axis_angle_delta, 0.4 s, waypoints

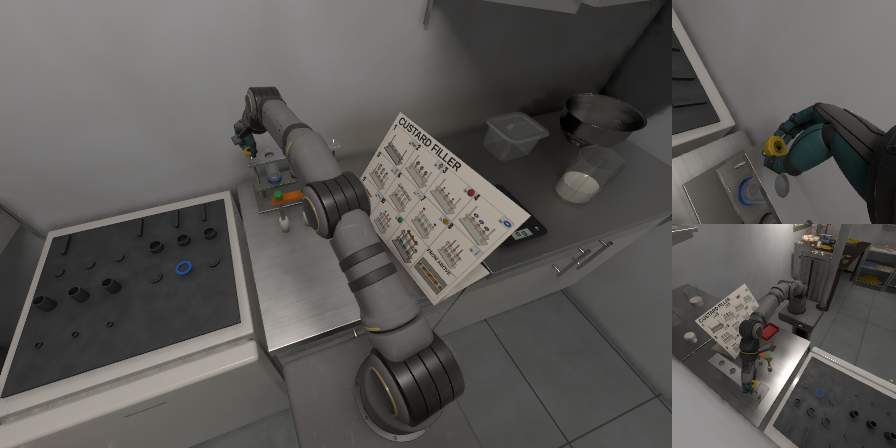R 709 141 196, 7 3 -100, 93 37 8, 25, tips 13 17 104, 20 55 106, 5 55 105. Base. Head -19 52. Camera 12 134 691, 59 -21 -78, -33 -94 0

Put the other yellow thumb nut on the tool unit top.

position: 0.0 0.0 0.8; rotation: 0.22 0.33 -0.92 0.1; gripper: 1.1; thumb: 0.1 0.9 -0.2; index: -0.1 -0.5 -0.1; middle: 0.0 -0.5 -0.2
base: 0.0 0.0 0.0
